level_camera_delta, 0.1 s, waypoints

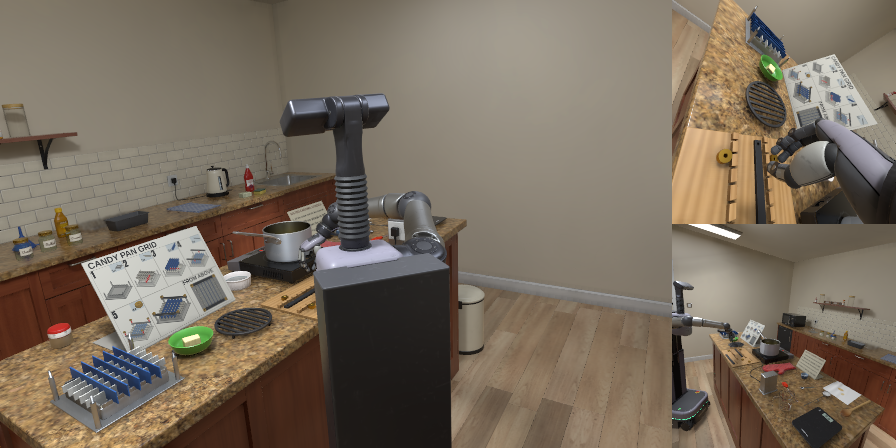R -122 516 1421, -6 100 3, -98 -5 -20, 7, tips 13 29 104, 20 49 105, 5 49 105, -8 34 55. Base. Camera 657, -2 26 97, 100 8 0

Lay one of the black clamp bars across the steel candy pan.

R521510510499516499519t500490500i500511500m500511500 B500500500
